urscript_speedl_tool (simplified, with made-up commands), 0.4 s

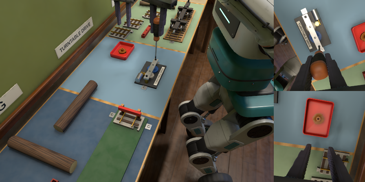R -74 525 958, 0 100 0, -93 0 37, 40. L 76 459 768, 0 100 0, -80 0 61, 29. Base. Camera 1455, -1 73 68, 100 2 0

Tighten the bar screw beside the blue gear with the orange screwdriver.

right: speedl(in_tool([0.000, 0.000, 0.000, 0.00, 0.00, 0.00]), a=5)
right: rq_move(175)
left: speedl(in_tool([-0.001, 0.001, 0.019, 0.00, 0.00, 1.23]), a=5)
left: rq_move(255)
set_base([0.000, 0.000, 0.000])
